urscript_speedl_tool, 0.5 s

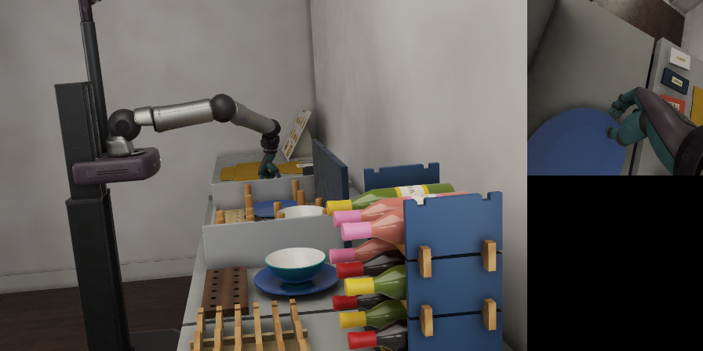R 11 489 2279, 48 87 -15, -83 50 26, 22, tips 15 28 124, 24 65 125, 6 65 125, -10 40 66, -22 39 60. Base. Camera 556, -2 19 98, 100 8 0

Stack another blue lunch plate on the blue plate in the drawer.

speedl(in_tool([0.001, 0.004, 0.062, 0.00, 0.01, 0.00]), a=5)
rq_move(195)
set_thumb([0.000, 0.000, 0.000])
set_index([0.000, 0.000, 0.000])
set_middle([0.000, 0.000, 0.000])
set_ring([0.000, 0.000, 0.000])
set_little([0.000, 0.000, 0.000])
set_base([0.000, 0.000, 0.000])
